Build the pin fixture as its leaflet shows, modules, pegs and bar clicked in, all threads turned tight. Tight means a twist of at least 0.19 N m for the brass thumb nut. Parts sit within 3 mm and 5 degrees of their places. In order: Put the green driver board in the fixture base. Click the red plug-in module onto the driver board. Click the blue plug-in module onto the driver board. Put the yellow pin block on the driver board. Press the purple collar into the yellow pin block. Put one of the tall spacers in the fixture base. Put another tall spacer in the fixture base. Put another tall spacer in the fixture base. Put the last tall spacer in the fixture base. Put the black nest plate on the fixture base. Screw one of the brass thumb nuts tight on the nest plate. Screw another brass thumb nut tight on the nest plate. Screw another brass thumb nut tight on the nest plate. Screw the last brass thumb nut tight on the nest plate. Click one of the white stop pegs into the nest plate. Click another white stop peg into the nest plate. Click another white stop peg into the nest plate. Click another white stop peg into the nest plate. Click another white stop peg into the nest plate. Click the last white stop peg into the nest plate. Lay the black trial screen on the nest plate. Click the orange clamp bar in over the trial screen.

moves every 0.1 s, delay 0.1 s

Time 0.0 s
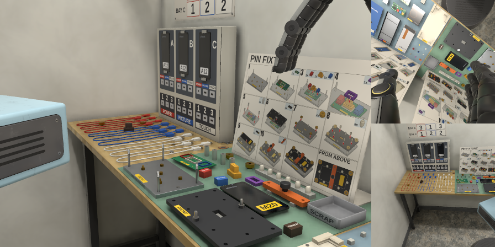C514 R569512401500600500415500553153t500408676i530590678m500590678r470590678e481383356

hold
Ri500503499r500503499
Ri500513494r500513494
Ri500520490r500520490
Ri500528483r500528483
Ri500522485r500522485
Ri500512491r500512491
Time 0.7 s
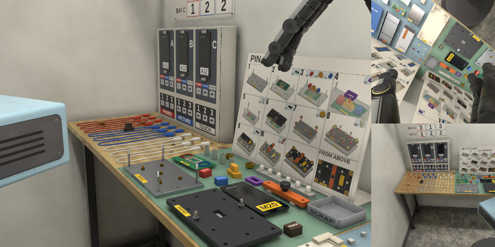C514 R569512401500600500415500553153t500407676i530615665m500590678r470615665e481383356

Ri500506495r500506495
Ri500503497r500503497
hold
R496500506t500504500m500497500
R490500516500501500500t500507500m500493500
R482500529500503500500t500510500m500490500
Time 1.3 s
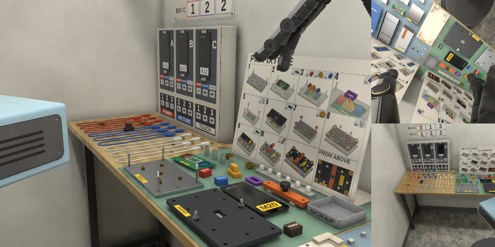C514 R568512403500600500415500553153t500410676i530621660m500588678r470621660e481383356

R474500539500504500500t500510499m500490499
R470500545500504500500t500510499m500490499
R470499547500504500500t500508500m500490500
R470499547500504500500t500507500m500490500
R470500546500504500500t500506500m500489500
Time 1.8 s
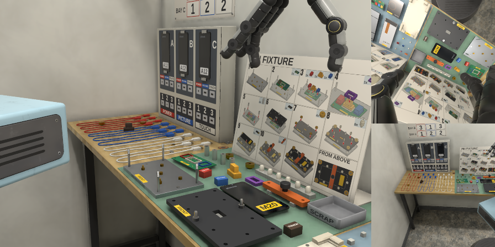C514 R556512423500600500419500558127t500423676i530621660m500573678r470621660e477381364

R470500546500504500500t500507500m500489500
R470500547501504501500t500507500m500488500
R470500547501504501500t500508500m500495500
R470500546501504500500t500508500m500495500
R470499547500504500500t500509500
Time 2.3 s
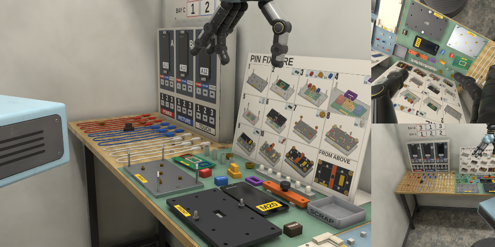C514 R538512451500600500424500565101t500433676i530621660m500557678r470621660e475382374

R470499547500504500500t500509500
R470502547501504500500t500507500i500502498m500484499r500502498
R470503546501504500500t500498499i500504496m500499500r500504496
R472512542501504501500t500499499i500504496r500504496e510511524
R476525538501504501500t500499500m500505501
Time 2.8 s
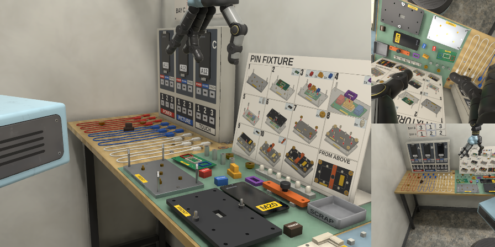C514 R522513476501600500430501571086t500441676i530620661m500549678r470620661e476384386

R482538530501504500500t500503500i500503497m500503500r500503497
R485546523501504500500
R489551516501504500500i500503497r500503497
R493554511501504500500i500503497r500503497
R495555508501504500500t500501500i500503497r500503497
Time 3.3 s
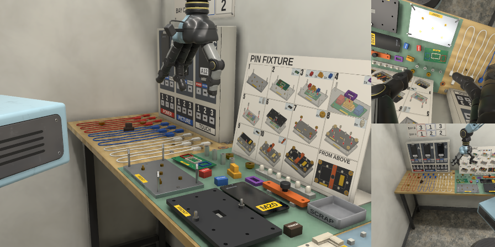C514 R513536490500600500436500577089t500442676i530619662m500554678r470619662e484394402

R496555505501504500500i500503497r500503497
R499555502500504499500i500503497r500503497
R499555501501504499500
R500547501501503500500i500505496r500505496
R501534499
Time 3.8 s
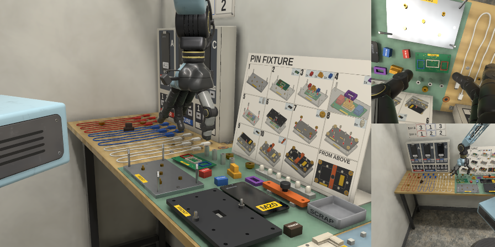C514 R511566493500600499442500582088t500443676i530616665m500554678r470616665e491408418

R501518499
R500507499501500499500i500505496r500505496
Ri500504496r500504496
hold
Ri500504496r500504496
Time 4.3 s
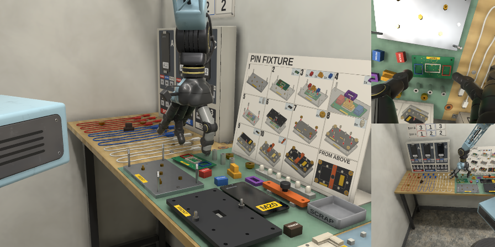C514 R512573492500600500443500582088t500443676i530621660m500554678r470621660e493413423

R500504500
R500512500
R500517500
R500516500
R500511500
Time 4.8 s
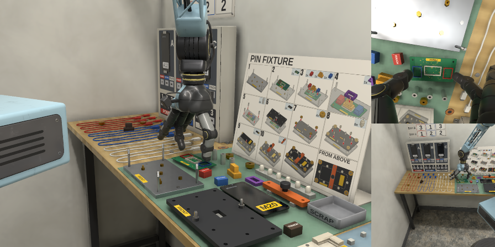C514 R512578492500600500443500582088t500443676i530621660m500554678r470621660e494415425

R500507500
R500504500
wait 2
Ri500503497r500503497
Rt500504500m500496500
Rt500507500m500495500
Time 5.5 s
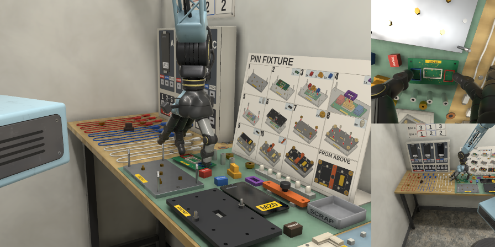C514 R512581492500600500443500582088t500443676i530621660m500554678r470621660e495417427

Rt500510500m500495500
Rt500505500m500495500
Rt500505500m500495500
Rt500501500m500499500
Rt500504500i500503497m500493500r500503497
Rt500508499i500499500m500487499r500499500
Rt500511499i500495504m500484498r500495504
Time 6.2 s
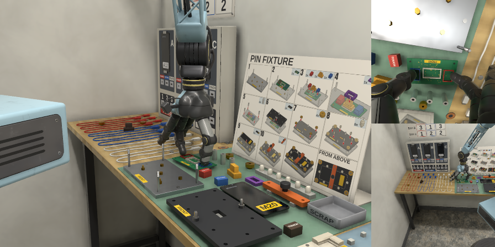C514 R512581492500600500443500582076t500450676i530620662m500549678r470619662e495417427

Ri500494505m500484498r500494505
R500497500i500495504r500495504
R500491500i500496502r500496502
R498478497500501500500i500497502r500497502
R493463492500502500500i500498501r500498501
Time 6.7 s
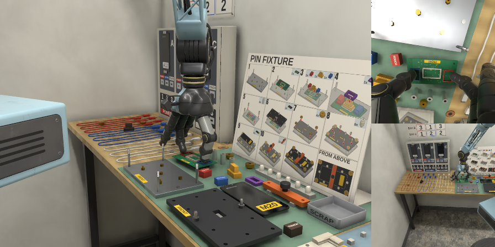C514 R512578492500600500443500582076t500450676i530608670m500549678r470608670e495416426

R485460482500503500500
R477470471500504500500
R471485464499504501500
R468497461499503501500
R470511463499503500500
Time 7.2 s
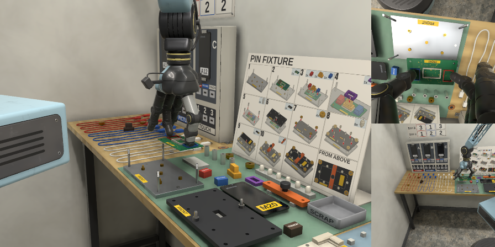C514 R502563481500600501448500585076t500450676i530603673m500549678r470603673e485401414

R474524468499503500500
R482527479499503501500
R492520490
R499510498
R500504500500500500500
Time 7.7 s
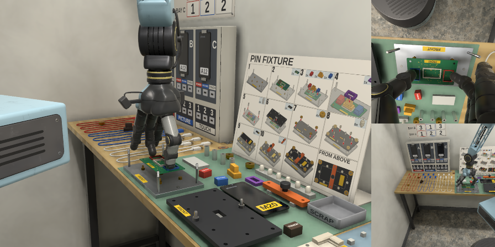C514 R491574467500600500452500588076t500450676i530603673m500549678r470603673e480400417

hold
hold
hold
R500501500
R499502501
R499504501
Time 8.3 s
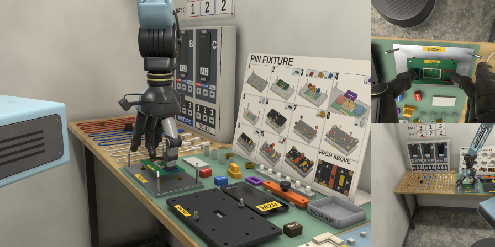C514 R491574468500600500452500588076t500450676i530603673m500549678r470603673e481401418

R499504501
R500504500501500500500
R500504500
R500504500
R500504500
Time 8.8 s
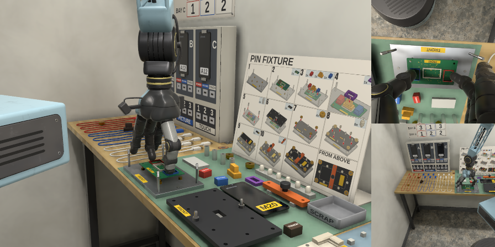C514 R491576468500600501452499588076t500450676i530603673m500549678r470603673e481402420

R500505500
R500505499
R500503500
hold
R500500500
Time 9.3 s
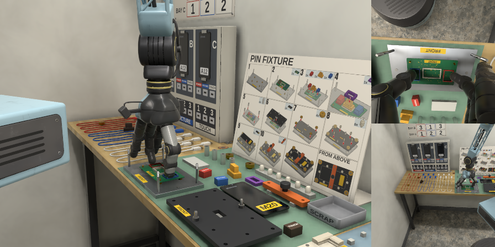C514 R491579468500600501452499588076t500450676i530603673m500549678r470603673e481404421

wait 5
R500499500t500509499i500504498m500486498r500504498
Rt500503499i500508495m500494499r500508494
Rt500496500i500515489m500502500r500515489
Rt500494500i500511492m500505500r500512491
Rt500493500i500507494m500507500r500513490
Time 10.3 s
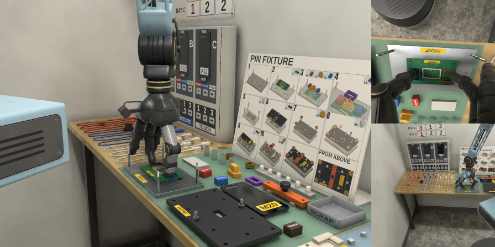C514 R491578468500600501452499588077t500449676i530612667m500549678r470613666e481403421

R500499500t500495500i500505496m500505500r500510492
R500497500t500498500i500505496m500502500
R500494500i500506495r500503497
R500492499
R500492499i500505496
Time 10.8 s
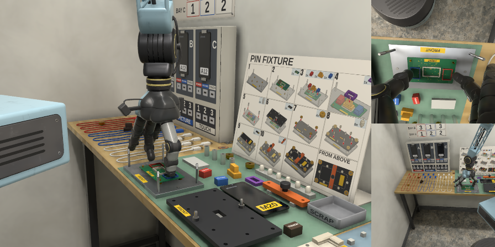C514 R491577468500600501452499588088t500443676i530616664m500555678r470624657e481402420

R500495500
Ri500505496
Ri500505495
Ri500504496
R500499500500501500500t500502500m500499500
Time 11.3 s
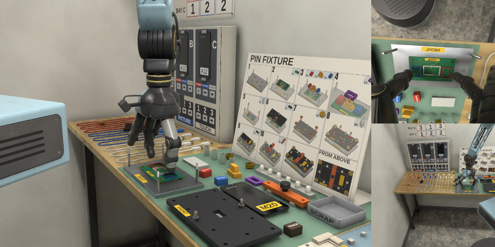C514 R491575468500600501452499588088t500443676i530621660m500555678r470625657e481401418

R502496500500505500500t500505500m500495500
R504493500500510500500t500509500m500492500
R509492501500516500500t500511500m500489500
R514492501499522500500t500512500m500488500
R517494501499524500500t500512500m500488500
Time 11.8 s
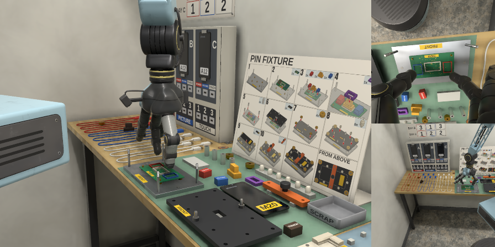C514 R493572468500600501469499595070t500452676i530620661m500546678r470625657e479400417

R518496502500523500500t500512500m500488500
R518498502500523500500t500512500m500488500
R518499501500524500500t500512500m500488500
R519499501500524500500t500512500m500488500
R518500501500523500500t500512500m500489500
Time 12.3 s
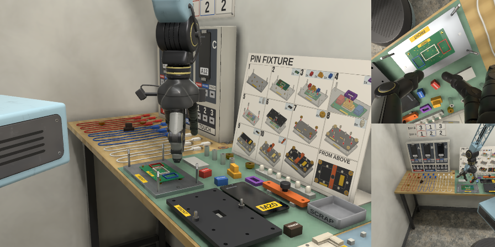C514 R503570469500600500515500599036t500469676i530620661m500528678r470625657e479400418

R518500502499523500500t500503499m500496499r500499501
R518500502499523500500t500506498i500502498m500491497r500496504
R518500502500523500500t500502500i500504496m500497500r500501500
R519500501500523500500t500501500m500499500r500501499
R519500502500523500500t500503499i500503497m500496499r500499500
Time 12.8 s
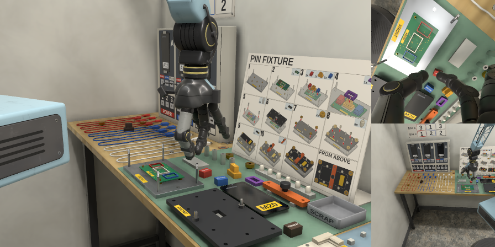C514 R513570470499600500555501583016t500478675i530619662m500517677r470624658e479402420

R517500502500522499500t500501501i500505495m500500501r500501499
R512503500500516499500t500501500i500505495m500499500
R506505500500508500500t500504499i500504497m500495498r500502498
R503504500500503500500t500501500i500506495m500501500r500503497
Rt500502500i500505496m500497500
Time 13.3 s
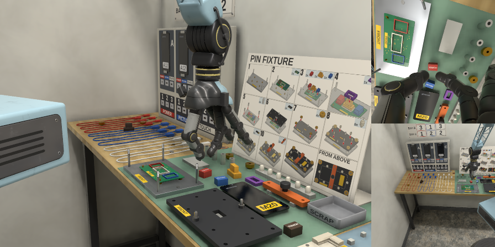C514 R520572470499600500577501564011t500480675i530620661m500514676r470621661e480404423

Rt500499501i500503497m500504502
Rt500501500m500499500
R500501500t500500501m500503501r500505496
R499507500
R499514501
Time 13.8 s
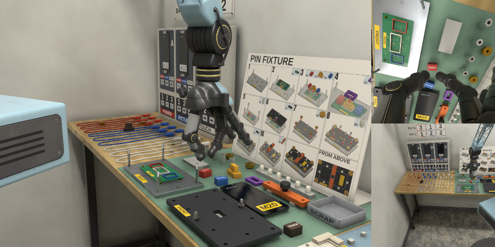C514 R520572470500600500577500564012t500480675i530624657m500516678r470621661e480404424

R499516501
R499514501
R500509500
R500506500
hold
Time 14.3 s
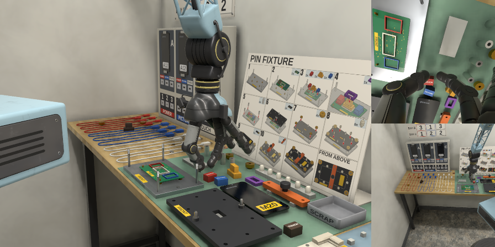C514 R519579470500600500577500564014t500480676i530624657m500517678r470625657e483409427

hold
R500500500
hold
R500499500
R500491500498501498500
R501483498495502496500
R502478491492503494500
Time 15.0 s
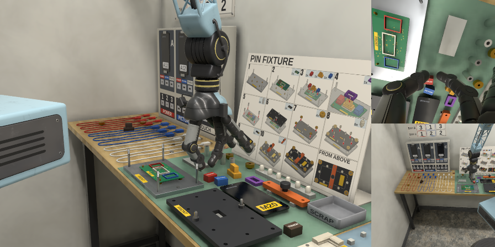C514 R520577470502600498578500563014t500480676i530624657m500517678r470625657e481408428

R505479484491503493500
R506489485493503494500
R504500489495502496500
R502504495
R501502498
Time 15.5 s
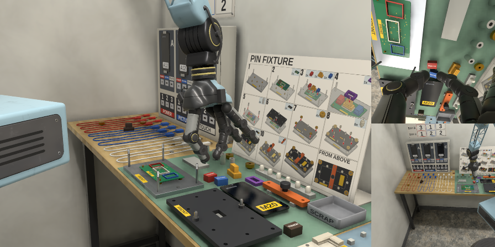C514 R522571464510599487581500559014t500480676i530624657m500517678r470625657e468405432

hold
hold
R500507500
R500514500
R500517501
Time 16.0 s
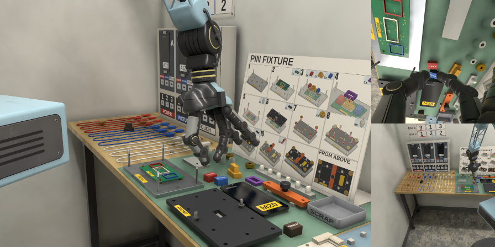C514 R522574464510598486581500559014t500480676i530624657m500517678r470625657e468406433

R499515500
R499510500
R500505500
R500502500
hold
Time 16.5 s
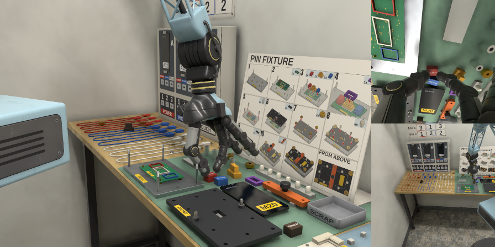C514 R522579464510598486581500559014t500480676i530624657m500517678r470625657e470410437

hold
Rt500503500m500498500
Rt500506500m500495500
Rm500495500
Rt500506500m500494500
Rt500506500m500494500
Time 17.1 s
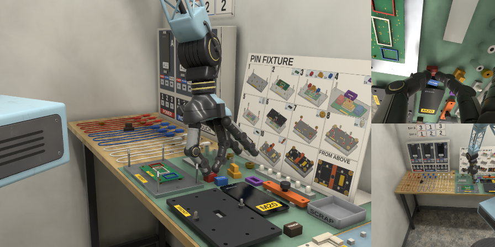C514 R522579464510598486581500559005t500485676i530624657m500513678r470625657e470411437

Rt500503498m500496498
Rt500508496i500495504m500487494r500496503
Rt500513493i500493506m500480489r500493506
R500499500t500515493i500492506m500477489r500493506
R500494500i500492506r500492506
R497488501i500492506r500492506
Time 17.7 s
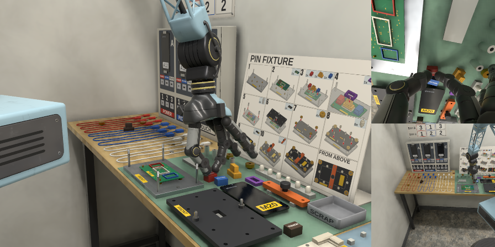C514 R522579464510598486581500559005t500486676i530617663m500513679r470618663e470411437

R484480506500502502500i500492505r500492506
R469476512501504504500i500492505r500492505
R457482516502506505500i500492505r500492505
R451492518502506506500i500492505r500493504
R449498520501506506500i500492505r500492504
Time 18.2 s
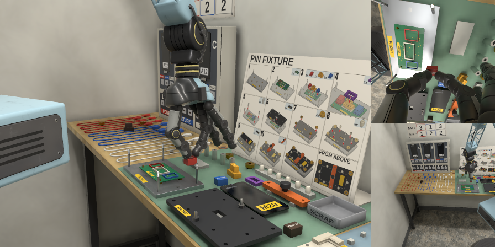C514 R507570470504599488584503554005t500486676i530605671m500513679r470606671e464404432

R452500519502505505500i500492504
R466503512502503504500i500494503r500494503
R484505505501502503500i500496502r500494502
R496504502
hold
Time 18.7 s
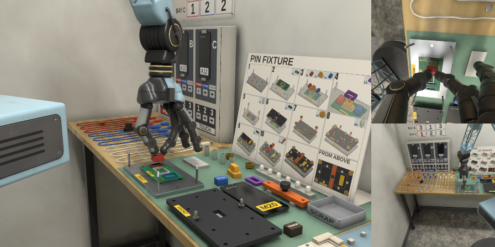C514 R490571476497599490587508548005t500486676i530596676m500513679r470596676e458403434

hold
hold
R498503502499500500500
R496506504
R497507504499501499500
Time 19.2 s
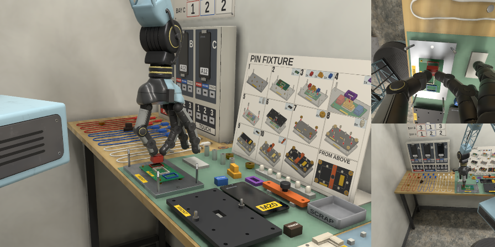C514 R489572477496599489587508548005t500486676i530595676m500513679r470594676e459403434

R499505501
R500502499500500500500
R501500499
R503500499
R503500499
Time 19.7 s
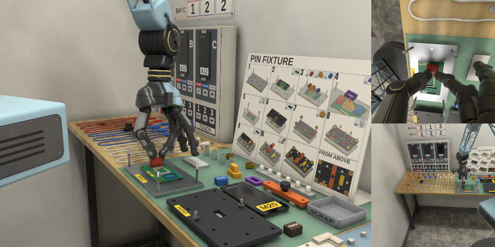C514 R489574478497599489588508548005t500486676i530595676m500513679r470594676e458405436

R502501499
R500502500
R499502500499500498500
R498502501498500495500
R496502501496500492500
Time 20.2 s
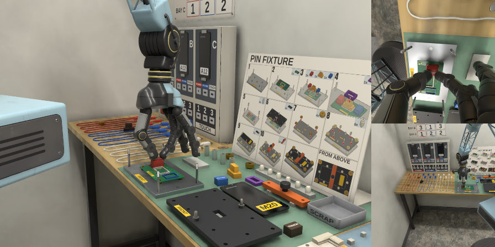C514 R489574478499599488588507548004t500486676i530595676m500513679r470594676e458405437

R495503502496500491500
R496502501497500493500
hold
hold
hold
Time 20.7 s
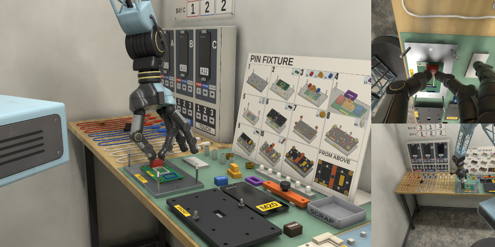C514 R488575478509598483588500547005t500486676i530595676m500513679r470594676e446407442

R500505500t500522489i500501499m500467481r500502500
R500508500t500527485m500459475
R500510500t500528485i500500499m500459474r500501500
R500512500t500528484i500499500r500499500
hold
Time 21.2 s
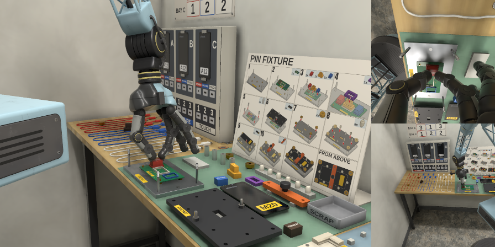C514 R488575478509598483588500547005t500485676i530595676m500513679r470596676e446407443

hold
hold
R499506499t500526486i500503499m500463477r500503499
R499502499t500514493i500514493m500478489r500512494
R499501499t500500498i500518490m500497497r500522487
Rt500495500i500521486m500505500r500521487
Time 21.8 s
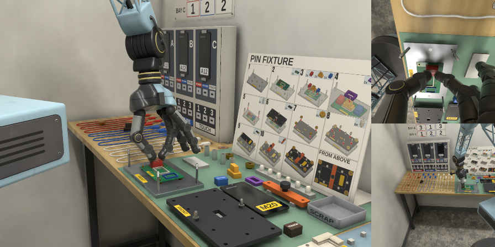C514 R488575478509598483588500547005t500485676i530603672m500513678r470602673e446408443

Rt500495500i500518487r500516489
R500499500t500494501i500511492m500506501r500511492
R500496500t500495501i500506495m500503500
R500492500t500498501i500502498m500501500
R500488500m500499500
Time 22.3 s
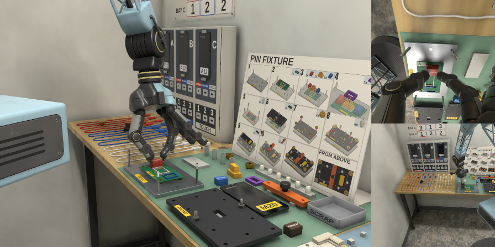C514 R488574478509598483588500547016t500479676i530623658m500518678r470624658e446407442

R502486499t500501500
R514491493502501501500
R528497486503502502500
R540500480504504503500
R545500478506505503500
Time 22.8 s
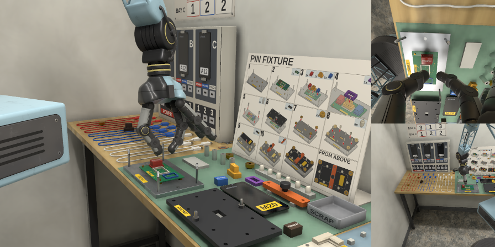C514 R496570474507599486589500546015t500480676i530624657m500518678r470623658e450403437

R547499477506505503500
R547499476506504503500e536498481
R547500476506504502500e529501486
R545501477506505502500e525503490
R534503483504504502500e521505493
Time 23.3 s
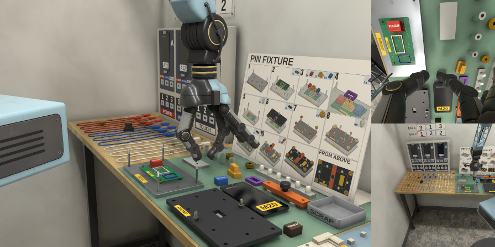C514 R520570462501600497592500538015t500480676i530625657m500518678r470623658e469402428

R521506490502502501500
R508505496
R502501499
hold
R500500500
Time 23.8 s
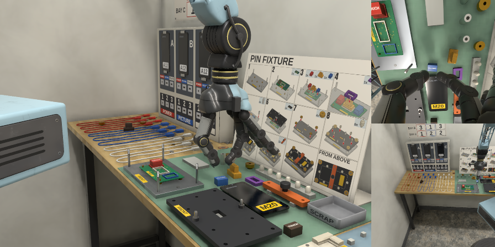C514 R528572458500600499593501535015t500480676i530625657m500518678r470623658e477404426

R500501500
R500507500
R500514500501501500500
R500517499
R500515499500501500500
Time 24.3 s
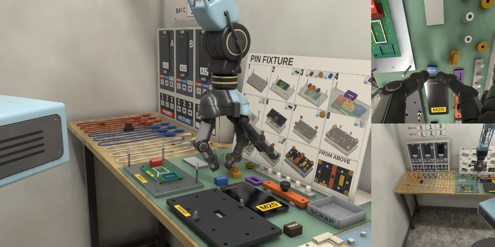C514 R528576458500600500594500535015t500480676i530625657m500517678r470623658e478406427

R500510500
R500507500
hold
hold
hold
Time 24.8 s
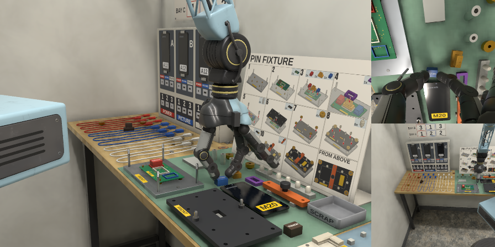C514 R528580457500600500594501534015t500480676i530625657m500517678r470623658e481409429

hold
Rt500503500m500497500
Rt500505500m500495500
Rt500505500m500495500
Rt500505500m500495500
Rt500505500m500494500
Rt500505500m500494500
